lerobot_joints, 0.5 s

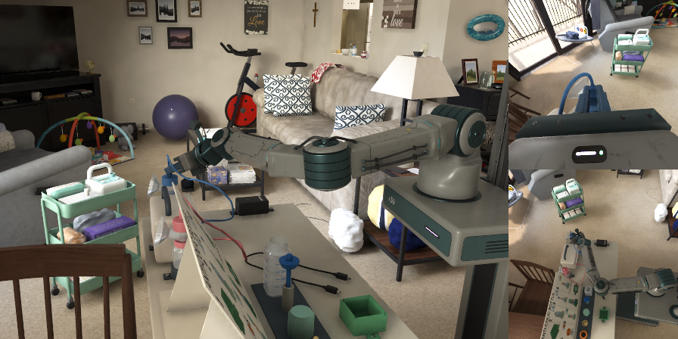R joints -22 96 -86 88 139 35 130, 748 -324 172, 67 -57 -47, -65 -76 0, 12. Torso joints 578. Base. Camera 753 1007 599, -18 -93 -31, -98 18 1
{"j1.pos": -22.2, "j2.pos": 95.6, "j3.pos": -86.2, "j4.pos": 88.4, "j5.pos": 138.5, "j6.pos": 34.9, "j7.pos": 129.7, "grip.pos": 11, "t1.pos": 577.6, "forward.pos": 0.0, "left.pos": 0.0, "turn_left.pos": 0.0}

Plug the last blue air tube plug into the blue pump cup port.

{"j1.pos": -22.2, "j2.pos": 95.4, "j3.pos": -86.2, "j4.pos": 88.4, "j5.pos": 138.3, "j6.pos": 35.0, "j7.pos": 129.6, "grip.pos": 29, "t1.pos": 578.3, "forward.pos": -0.2, "left.pos": 0.0, "turn_left.pos": 0.0}
